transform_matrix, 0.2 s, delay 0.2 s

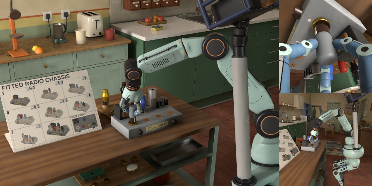R 449 345 122, 32 -19 -93, 95 8 31, 29, tips 0 -23 145, 19 11 145, -19 11 144. Base. Camera -838 1166 854, 77 -51 -39, -55 -83 0
matrix: -0.014 0.949 0.316 0.449 0.978 0.079 -0.194 0.345 -0.209 0.306 -0.929 0.122; gripper: 0.029; thumb: 0.000 -0.023 0.145; index: 0.019 0.011 0.145; middle: -0.019 0.011 0.144
base: 0.000 0.000 0.000

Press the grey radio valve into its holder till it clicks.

matrix: -0.014 0.949 0.316 0.449 0.978 0.079 -0.194 0.346 -0.209 0.307 -0.929 0.111; gripper: 0.013; thumb: 0.001 -0.001 0.134; index: -0.008 -0.006 0.127; middle: 0.005 -0.002 0.130
